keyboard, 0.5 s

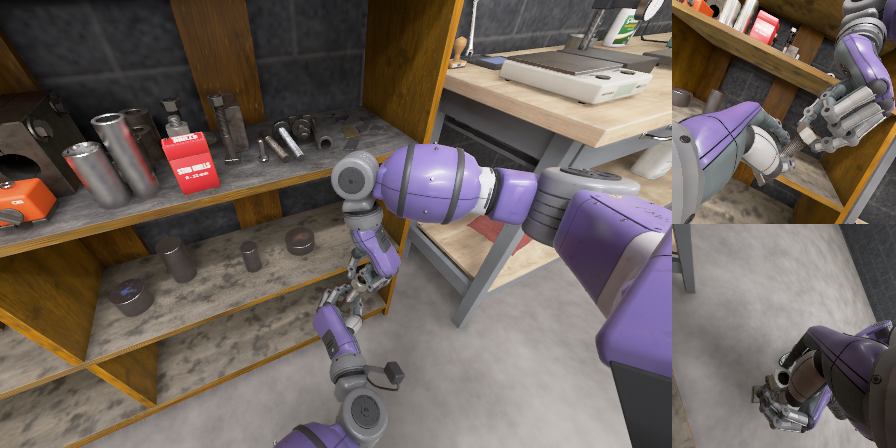R 54 450 328, -36 93 -3, 80 29 -52, 17, tips 15 23 124, 15 66 126, 7 44 63, -10 42 56. L 30 498 326, 37 33 87, 81 35 -48, 12, tips 15 -32 124, 24 -59 125, 6 -59 124, -10 -43 56. Head -36 42. Camera 1083, 0 67 74, 100 0 0

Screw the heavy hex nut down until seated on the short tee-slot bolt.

R> a2 s1 k22 e56 l2 x15 L> x12
